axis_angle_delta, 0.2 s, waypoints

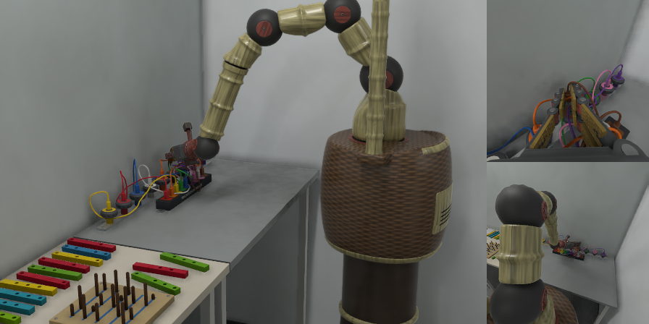R 743 133 111, 84 -43 -32, -45 -89 2, 11. Base. Camera -663 1892 734, 51 -81 -28, -85 -53 0

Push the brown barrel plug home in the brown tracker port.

position: -0.1 0.0 -1.0; rotation: 0.42 -0.42 0.80 0.1; gripper: 0.6
base: 0.0 0.0 0.0
